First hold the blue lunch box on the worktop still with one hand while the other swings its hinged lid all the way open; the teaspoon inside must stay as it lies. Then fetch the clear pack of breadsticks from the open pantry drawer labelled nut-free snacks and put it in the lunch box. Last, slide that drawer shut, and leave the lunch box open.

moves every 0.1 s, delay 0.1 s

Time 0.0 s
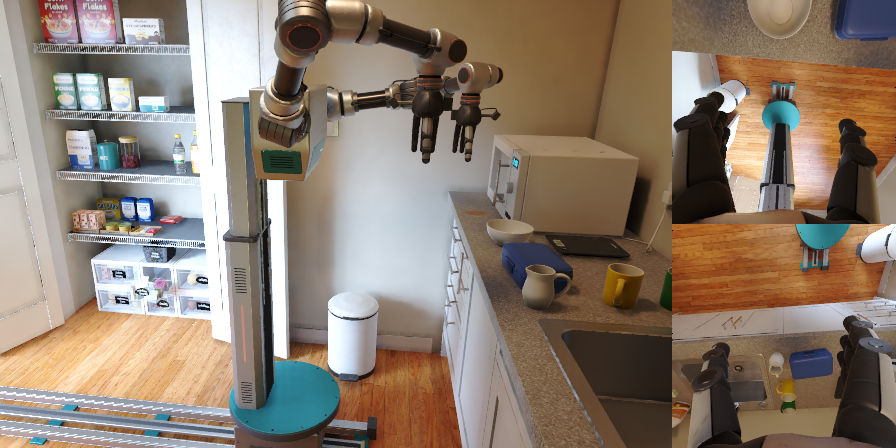C519 R555552546500600500512500599126t500425645i523574647m500574647r477574647e483481506 L602567627500600500488500401126t500576645i523426647m500426647r477426647e571528701

hold
B501500494
B502500479
B504500461
B505500449
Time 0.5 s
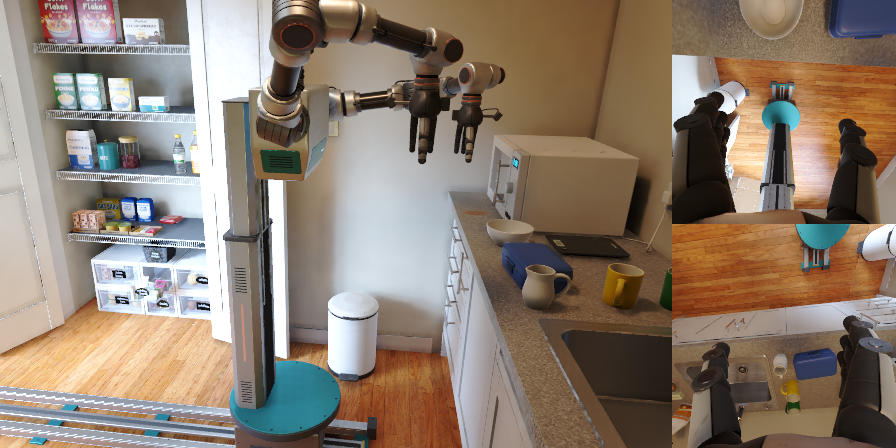C519 R552552542500600500516500599126t500425645i523574647m500574647r477574647e480481505 L602567621500600500484500401126t500576645i523426647m500426647r477426647e573528698

B505500446
B504501453
B503501467
B502500486
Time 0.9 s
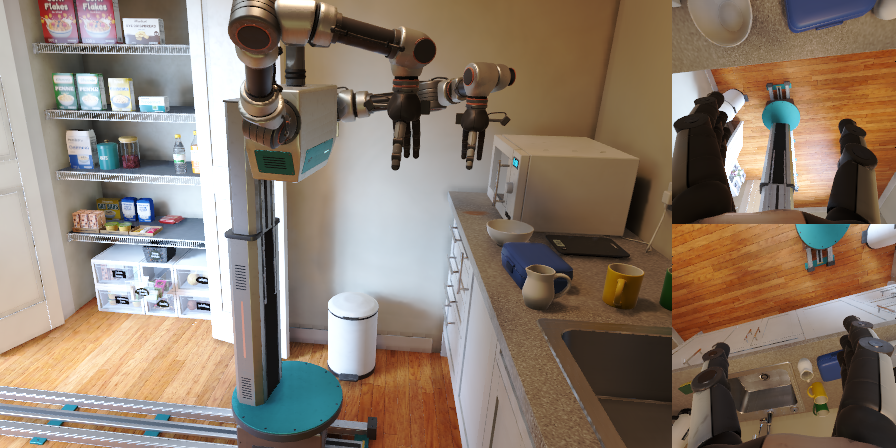C519 R537553527500600500531499595126t500425645i523574647m500574647r477574647e460481503 L599567597500600500469500405126t500576645i523426647m500426647r477426647e582528679

hold
hold
hold
hold
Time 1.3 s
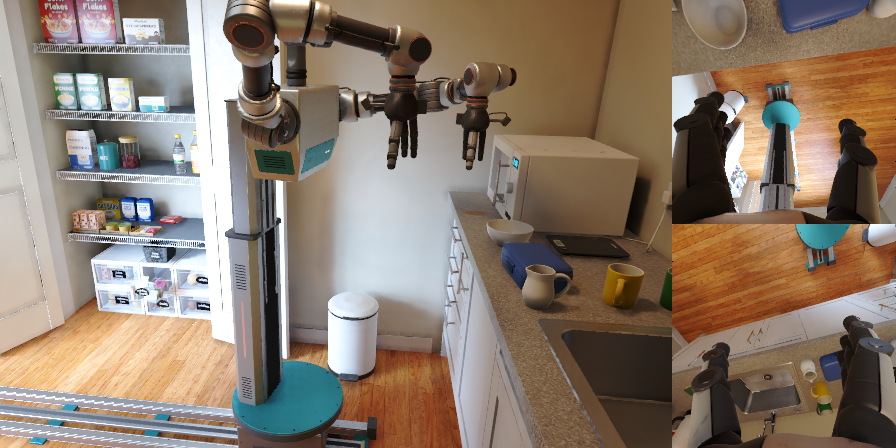C519 R537552527500600500532500595126t500425645i523574647m500574647r477574647e457481503 L599567597500600500468500405126t500576645i523426647m500426647r477426647e584528676

hold
hold
hold
hold
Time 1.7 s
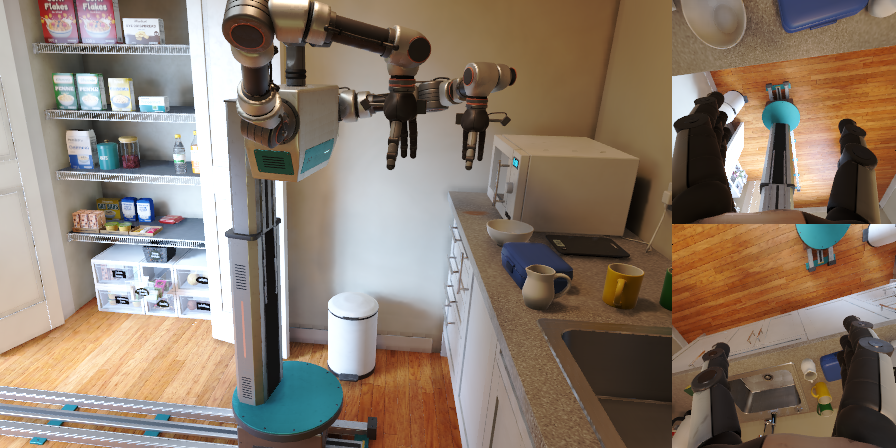C519 R536552527500600500532500595126t500425645i523574647m500574647r477574647e457481503 L599567596500600500468500405126t500576645i523426647m500426647r477426647e584528676

hold
hold
L499501498499499500500
L497503496497497501500
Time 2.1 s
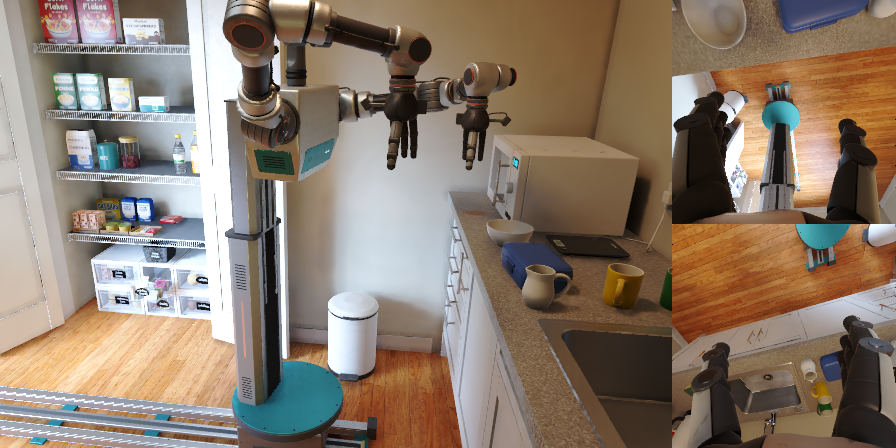C519 R536552527500600500532500595126t500425645i523574647m500574647r477574647e458481503 L599567596500600500468500405126t500576645i523426647m500426647r477426647e584528676

L493505492494495503500
L490507487491492506500e502508506
L486508482487489508500e503509509
L481507478485485511500e504515510
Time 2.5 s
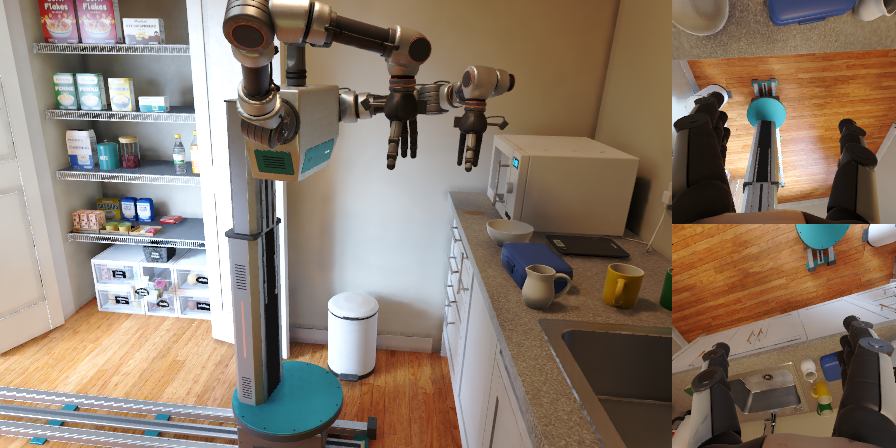C519 R536552527500600500532500595126t500425645i523574647m500574647r477574647e457481503 L595570591494599488478487403126t500576645i523426647m500426647r477426647e584531677

Re500499500 L476505475483481515500e504519511
L473502473481478520500e504521515
Re499503500 L471497473481476526500e503525516
L470489473481473531500e502527519
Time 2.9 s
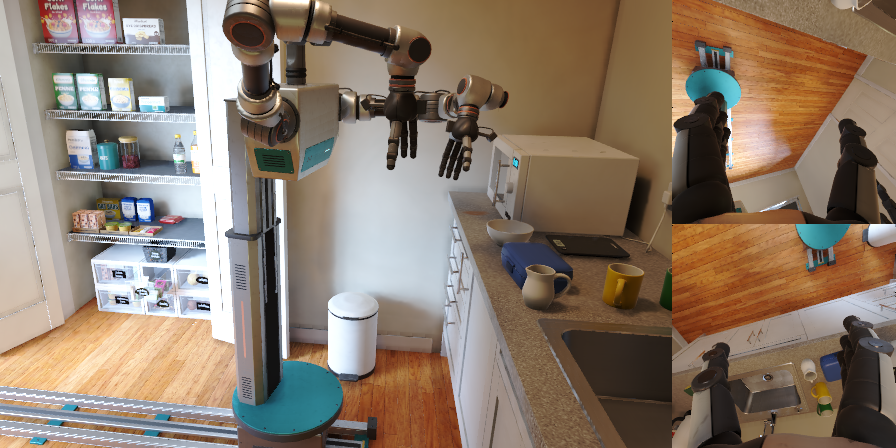C519 R536552527500600500532500595126t500425645i523574647m500574647r477574647e458480503 L584571579478589459514462409126t500576645i523426647m500426647r477426647e586538682

L470484475482470537500e501531521
L474474479484469544500e500530522
L480470484486469551500e499530523
L488465489488469556500e497533524
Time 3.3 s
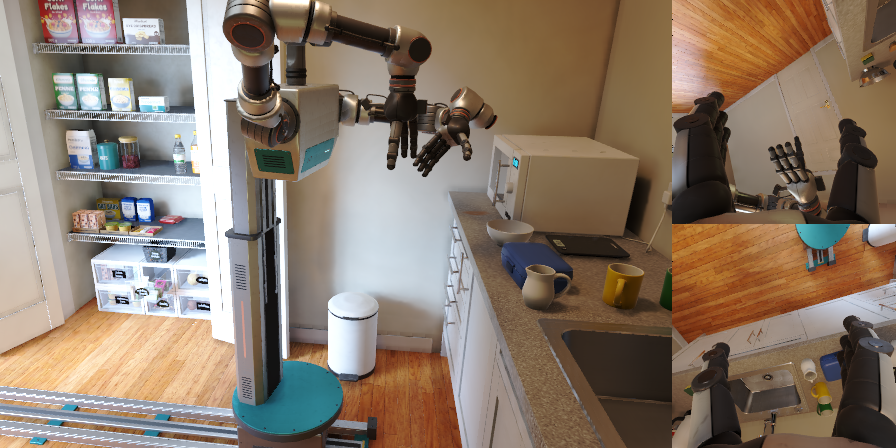C519 R536553527500600500532500595126t500425645i523574647m500574647r477574647e458480502 L571562568461556427573470439126t500576645i523426647m500426647r477426647e586549690

L498463496490470561500e495534525
L509466503491472566500e493534526
L520471509492475569500
L529479515493477570500
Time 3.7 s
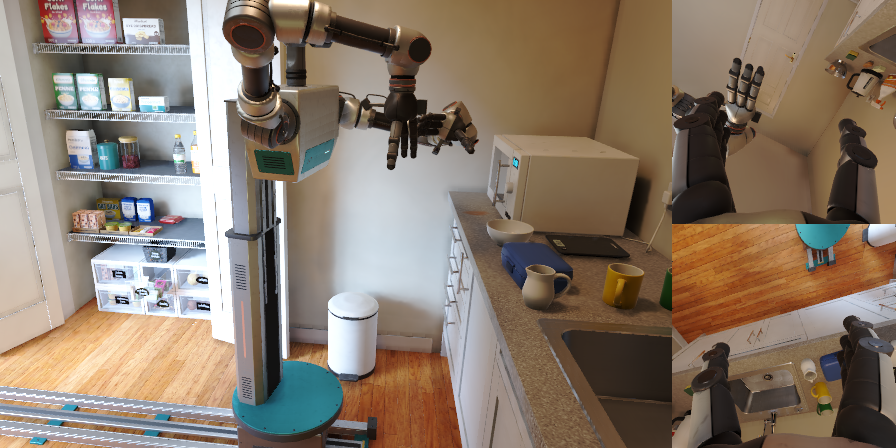C519 R536552527500600500532500595126t500425645i523574647m500574647r477574647e457481503 L572545567470509405585547477126t500576645i523426647m500426647r477426647e585562701

L535490520493479570500
L539502523493481570500
L540513527493482568500e485528523
L538524529493482565500e485525523
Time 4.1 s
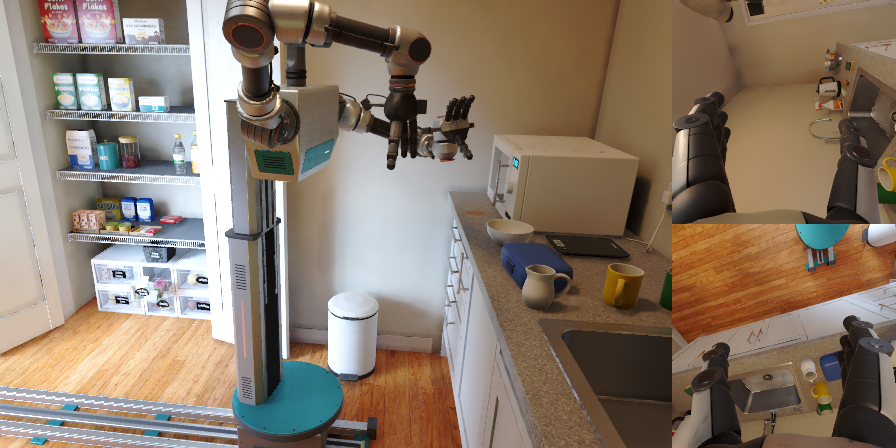C519 R536552527500600500532500595126t500425645i523574647m500574647r477574647e457481503 L589542576506486401505599486126t500576645i523426647m500426647r477426647e580574712

L534533531492482561500e485522521
L528539532492481557500e485519520
L522542532493482552500e486516518
L515543531495483546500e487513517
